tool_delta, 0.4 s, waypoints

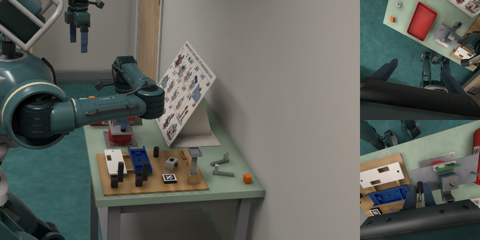R -135 842 1794, 0 100 0, -20 0 98, 18. L -312 619 1947, -1 100 0, 45 0 -89, 110. Base. Camera 930, 3 41 91, 100 -7 0

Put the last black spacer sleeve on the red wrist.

R500500500500500500514 L500500500500500500448 B500500500
